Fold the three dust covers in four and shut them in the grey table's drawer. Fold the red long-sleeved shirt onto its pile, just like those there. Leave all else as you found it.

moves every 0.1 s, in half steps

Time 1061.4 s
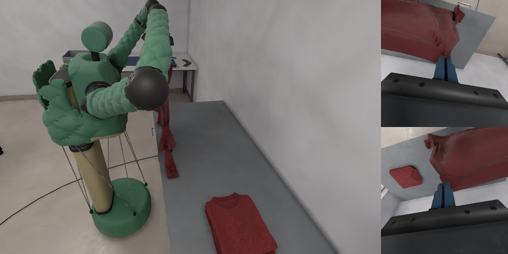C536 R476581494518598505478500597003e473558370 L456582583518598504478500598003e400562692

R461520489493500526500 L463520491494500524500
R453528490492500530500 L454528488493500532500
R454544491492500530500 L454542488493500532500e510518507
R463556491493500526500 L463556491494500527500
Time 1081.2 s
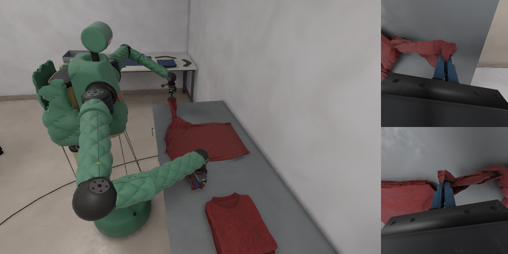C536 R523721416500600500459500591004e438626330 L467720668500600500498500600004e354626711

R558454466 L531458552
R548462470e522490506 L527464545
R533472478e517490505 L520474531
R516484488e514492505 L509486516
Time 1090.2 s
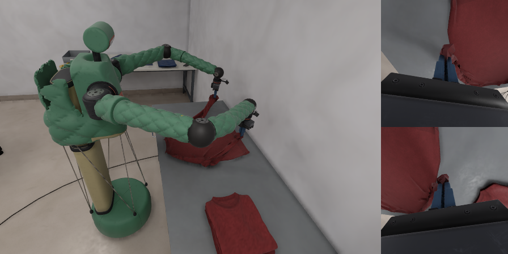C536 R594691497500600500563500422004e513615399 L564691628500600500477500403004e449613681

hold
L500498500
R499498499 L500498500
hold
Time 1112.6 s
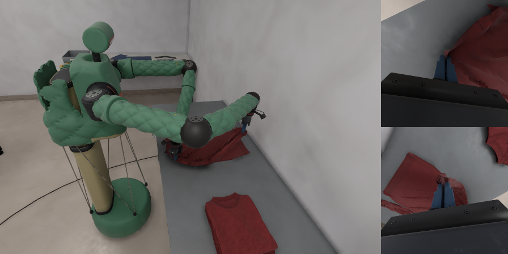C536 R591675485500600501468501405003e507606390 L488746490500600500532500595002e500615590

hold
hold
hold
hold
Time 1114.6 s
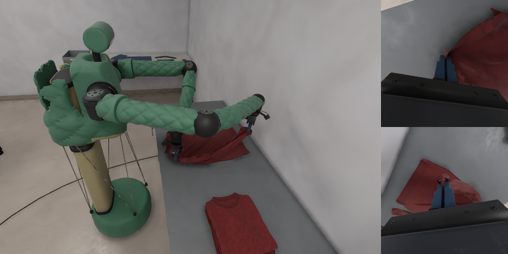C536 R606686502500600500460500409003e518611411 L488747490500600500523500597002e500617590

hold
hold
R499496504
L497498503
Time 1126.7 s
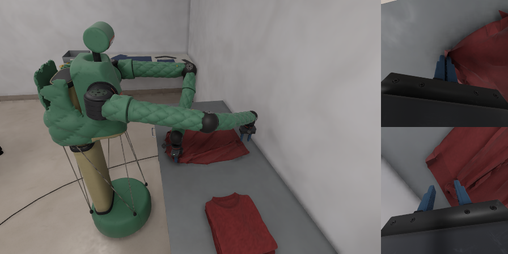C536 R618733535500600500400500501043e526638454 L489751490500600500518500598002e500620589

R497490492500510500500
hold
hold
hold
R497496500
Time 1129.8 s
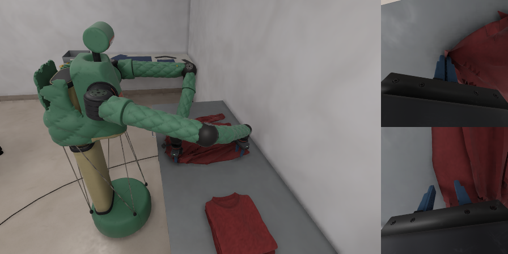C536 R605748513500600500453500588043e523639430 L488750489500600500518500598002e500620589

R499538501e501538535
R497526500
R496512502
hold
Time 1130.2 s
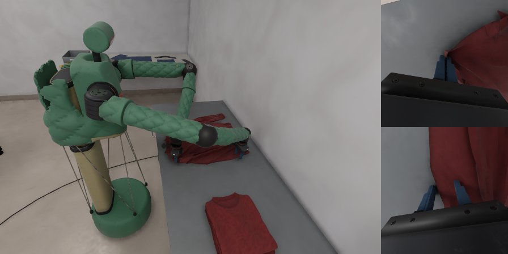C536 R605754513500600501453499588043e523642432 L488750489500600500518500598002e500620589

hold
hold
R495500503499500499494
R495500506499500499488
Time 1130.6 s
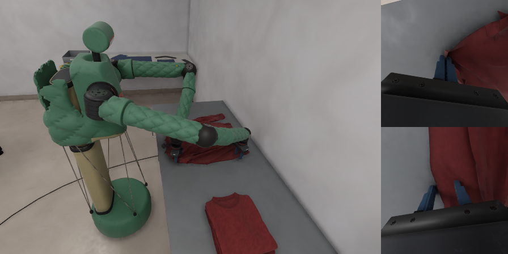C536 R605754513500600501453499588043e523643432 L488750489500600500518500598002e500620589

R493500507
R493500507500500500494
R492500509
R493500507499500499494
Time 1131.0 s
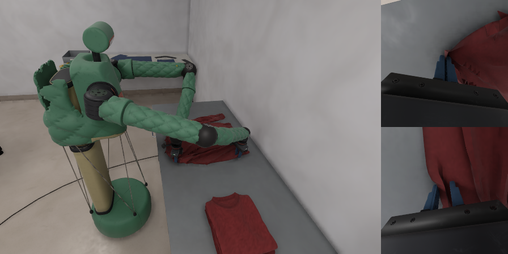C536 R604754514500600501453499588025e523643432 L488750489500600500518500598002e500620589

R492500509
R492500509499498501493
R492500509
R493502507500500500496
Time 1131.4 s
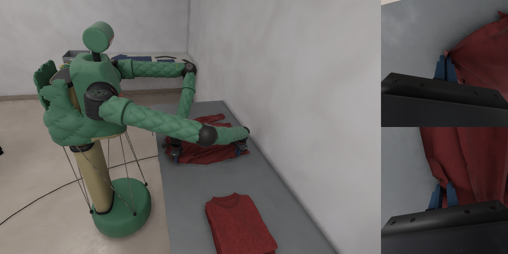C536 R603754516500600501453499588012e523643433 L488750489500600500518500598002e500620589

R493500507
R493500507
hold
R493500505
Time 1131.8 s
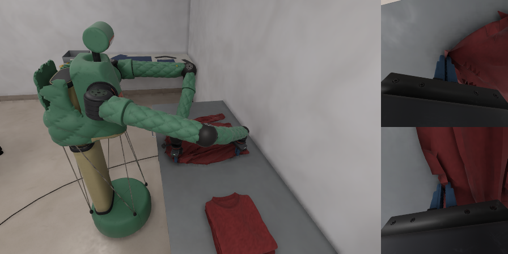C536 R603754517500600501453499588007e523643434 L488750489500600500518500598002e500620589

hold
hold
hold
R497494503496500499500 L497492503496500499500
R496484507491502498500 L497486506491500498500
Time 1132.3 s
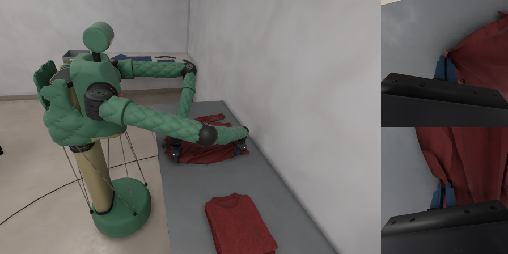C536 R603754517500600500453500588007e523643434 L488750489500600499518501598002e500620590

R495470514487504496495 L495478512486500495500
R494460516486504495500e508484542 L494474513483500495500
R494458519484504497500e508482551 L491474516480500495500
R494462519483506495500 L492480517480500495500e488506564
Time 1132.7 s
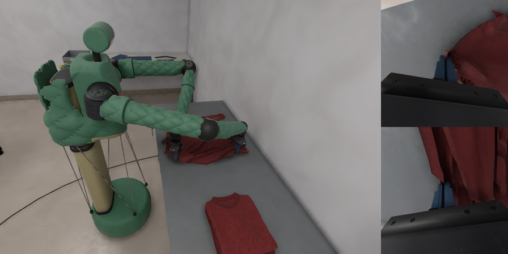C536 R602748520503600491456510589003e525637439 L488746492503599488518511598002e498618600

R494466522481506494500 L493484520477500496500e484514572
R496470523478506494500 L493486520477500496500e486518573
R494476524476506494500 L491488522480500495500
R493478529475506491500 L491488522480500495500
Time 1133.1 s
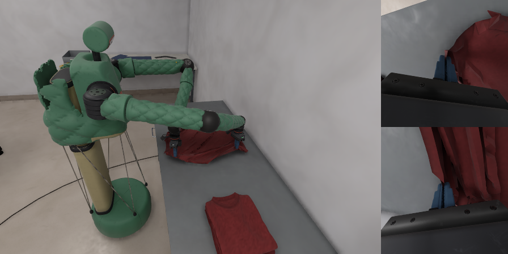C536 R602743524505597476460524589003e526631449 L487743496506596473519525595002e495621614

R492480530475506491500 L493488523480500495500
R493480529477504493500 L490488523479500497500
R493484523481504494500 L491490519483500495500
R494486516486504495500 L494492513487500496500
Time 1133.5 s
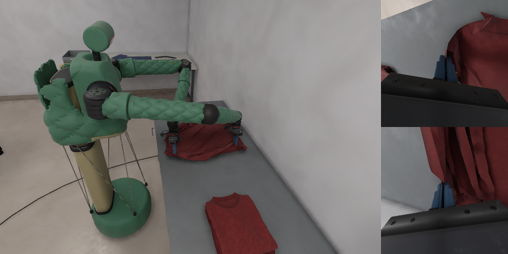C536 R601740530509592461465539585003e527630461 L486741500509591460520538591002e490627629

R496490507491502498500
L497498500497500500500
hold
hold
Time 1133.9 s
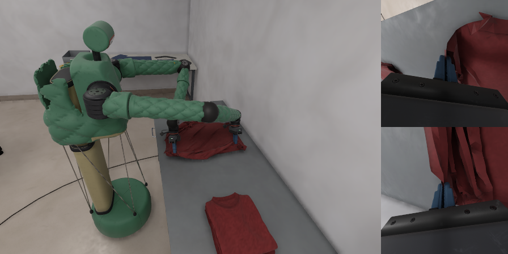C536 R600739531510590458466543584003e527629464 L486741501510590457520540589002e488629632

hold
hold
hold
R497498500499500499500 L496498502
R497500503496502496500 L496498504496500499500
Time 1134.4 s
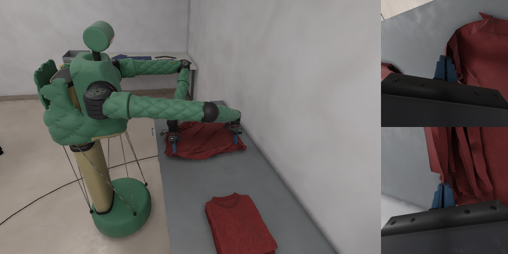C536 R600739531510590457466543583003e527629464 L486741501510590457520540589002e488629632

R496500510491502495500 L495500509491498498500
R494502519486504495500 L492504515486498498500
R494504524481506491500 L491504519480498498500e465540560
R493508526478506491500 L491504522476498497500e457544569
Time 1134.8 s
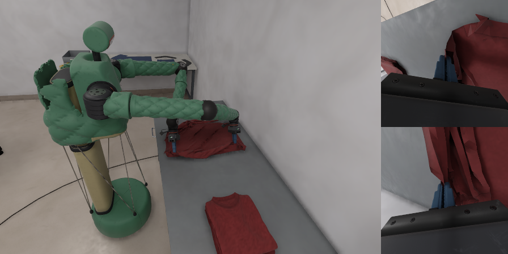C536 R600740535512585448471553580003e526631472 L485742504512585448519549585002e483635641

R493506526480506490500 L491504522476496497500
R491504525480506490500e482558580 L493506520479496497500
R493506520478506488500e478566579 L491508519479498497500
R493512520478506491500 L491512516479498497500
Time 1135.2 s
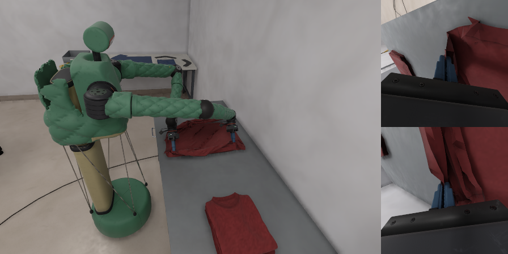C536 R599742540515575435478566572003e523638484 L484743509514575436519562576002e472646655

R493516523481504491500 L492516517477496498500
R494520522482504490500 L492520517479496500500
R494520519482504490500 L492522517480496501500
R494516516485502492500 L494520513484496499500
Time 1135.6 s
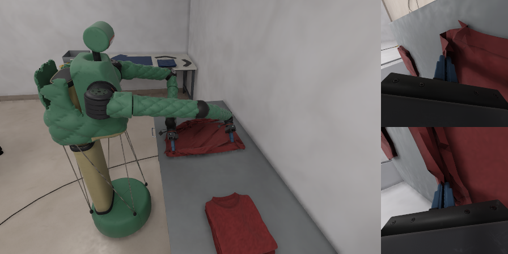C536 R598747545516565426485576563003e519647498 L483748513516565426516572567002e460659665

R495512509490502493500 L496514510489496501500
R496504502 L497506503494498500500
R496500499499500499500
hold
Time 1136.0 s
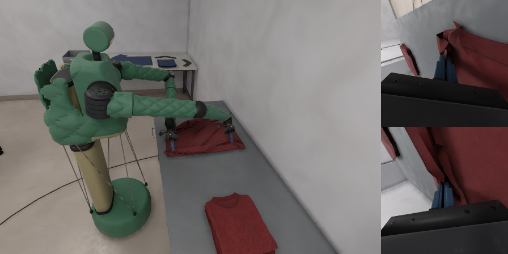C536 R598748546517562424487578561003e516650503 L482749514517562424516575564002e455664668

R497498497
hold
hold
L498498496
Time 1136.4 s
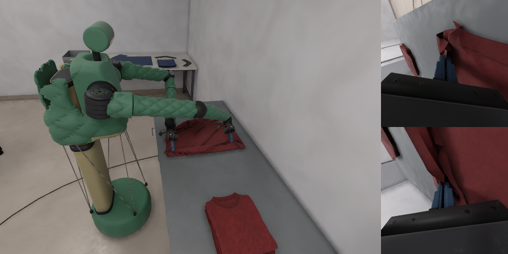C536 R598748546518562424487578561003e516650503 L482749514517562424516575564002e455664668

hold
hold
L498498496
hold
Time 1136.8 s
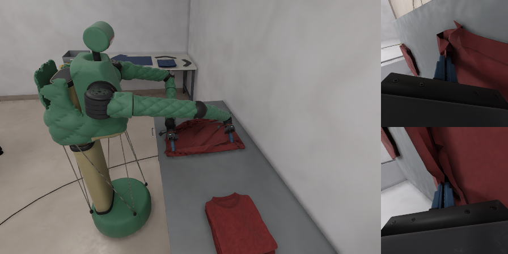C536 R598748546518562424487578561003e516650503 L483749513517562424516575565002e455664668

hold
R497496497500500500510 L497498497500500500510
R497496497500500500508 L497498497500500500509
hold
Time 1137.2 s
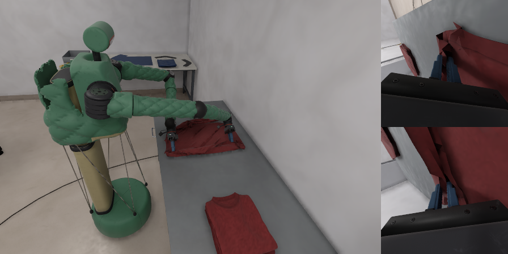C536 R598748546517562424487578561011e516650503 L483749513517562424516575564011e455664668

hold
hold
hold
hold
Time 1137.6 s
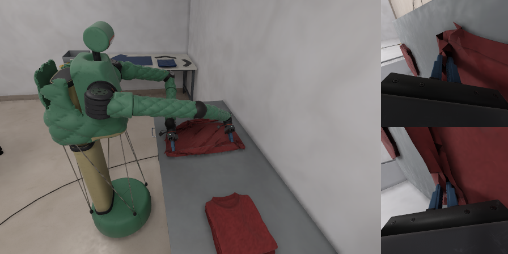C536 R598748546517562424487578561011e516650503 L483749513517562424516575564011e455664668

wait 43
R497496497500500500511 L497498497500500500511
hold
hold
hold
L499498499
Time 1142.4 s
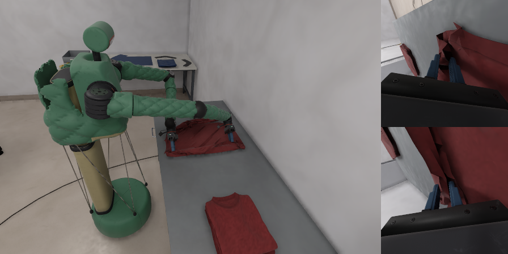C536 R598748546517562424487578561022e516651503 L482749513517562424516575564022e455664668

R495488506 L496492507
R490474520500500500504 L495484520
R488456532504500501500 L494470537501500499503
R486444531509500502508 L494460548503500500507
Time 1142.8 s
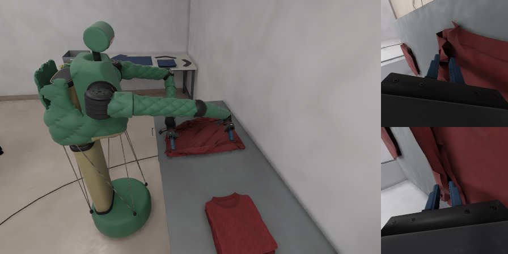C536 R597744550517563424486578561025e516648505 L482747518518562424516575565022e453660672

R489438509519500503500 L500452551512498505500e521388516
R491436484529500507505 L510452546522494512511e549358490
R496438462535500509500 L519450536529492515500
R496440456536502508500 L522452533532492515503
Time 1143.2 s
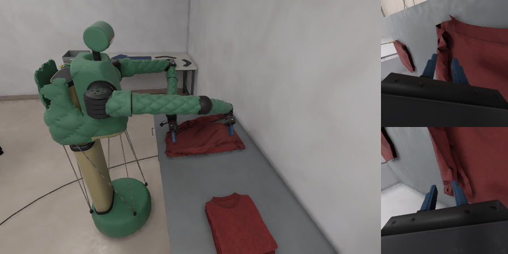C536 R595732550515575436483566573035e523634488 L484737528516572432509567574033e458637673

R497448449536502508500 L519458530526494513500
R497456444535502509503 L511466526520496510500e537388458
R499472432533500508500 L505480515513498506500e524436470
R501482423532500507500 L500490506e516468479
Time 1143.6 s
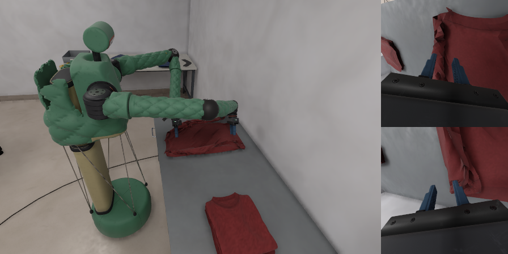C536 R595724539511589456480546587038e527626462 L487730533513582444502556583036e464617668

R502492413530500508500
R503494409530500508500e492510386
R503494409530500508500
R504492412530502508503
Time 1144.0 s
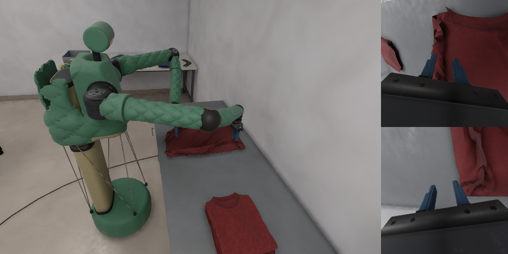C536 R596722522506597475478526594038e525625436 L487730533513582445502556583036e464616668

R502492411532502507500
R502492416530500505500e475526405
R502492426524500506500e476518425
R501492448519500506500
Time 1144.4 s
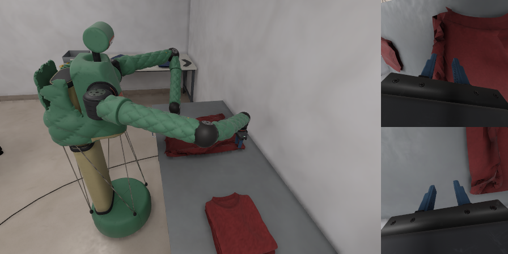C536 R597721505502600495478505597041e519628413 L487730533513582445502555583036e464616668

R501494469511500502500
hold
hold
hold
